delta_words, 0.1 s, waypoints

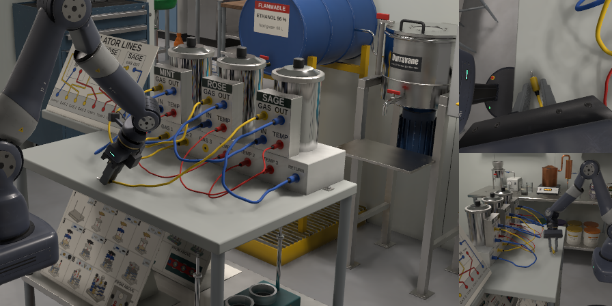R -297 687 1814, -47 85 25, 47 0 88, 23. Base. Camera 703, 1 32 95, 100 -2 0

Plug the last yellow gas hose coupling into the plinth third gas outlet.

R right 0 tipaway 0 close 23 B500500500
